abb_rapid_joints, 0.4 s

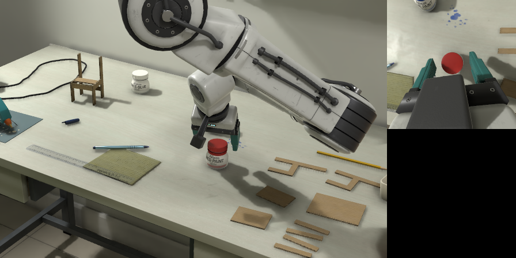R joints 5 55 -105 109 -151 69 -128, 550 411 63, 24 44 -86, 88 -47 0, 74. Torso joints 479. Camera 152 -842 783, 23 85 -47, 97 -25 2
MoveAbsJ [4.9,55.2,-104.9,108.7,-150.7,69.0,-128.3], vmax, fine, tool0;
g_MoveTo 74.1;
Set_torso [479.2];

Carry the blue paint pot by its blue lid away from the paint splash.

MoveAbsJ [-4.5,58.9,-95.8,102.8,-143.0,71.0,-132.1], vmax, fine, tool0;
